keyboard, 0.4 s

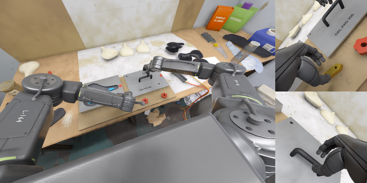R 66 526 483, 0 100 0, -35 0 94, 25, tips 13 21 104, 20 58 105, 5 58 105, -9 34 55, -18 33 50. L -49 566 279, 0 100 0, 13 0 -99, 30, tips 13 -18 104, 20 -61 105, 5 -61 105, -8 -34 56, -18 -33 50. Camera 635, 0 85 53, 100 0 0

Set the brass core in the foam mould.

R> x1 L> d1 f27 x1
